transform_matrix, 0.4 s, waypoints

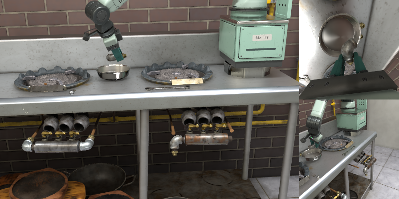R 559 24 968, -30 -48 -82, 14 -88 46, 31. Camera 513 1416 1256, -5 -94 -33, -100 6 -2
matrix: 0.944 0.141 -0.298 0.559 -0.021 -0.876 -0.482 0.024 -0.329 0.461 -0.824 0.968; gripper: 0.031

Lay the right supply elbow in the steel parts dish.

matrix: 0.946 0.126 -0.300 0.568 -0.035 -0.878 -0.478 0.018 -0.323 0.462 -0.826 0.959; gripper: 0.000
